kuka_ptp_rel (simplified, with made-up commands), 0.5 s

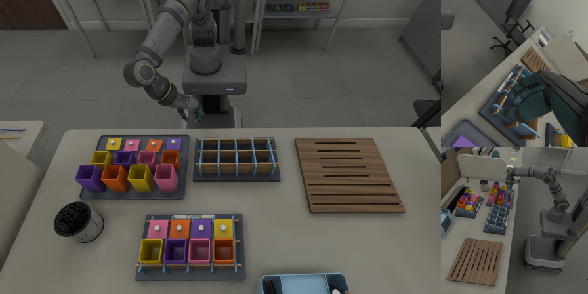R joints -4 31 -28 80 47 91 -120, 485 -23 132, 0 0 -100, -1 100 0, 17, tips 13 25 105, 20 54 105, 5 54 105. Torso joints 400. Base. Camera 965 74 694, -55 -1 -83, 0 100 -1

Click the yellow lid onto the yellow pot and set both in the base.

PTP_REL {A1 0.01, A2 0.07, A3 0.01, A4 -0.08, A5 0.02, A6 0.01, A7 0.03}
GRIP(16.9)
SET_base({forward -38.3, left -98.2, turn_left -0.02})
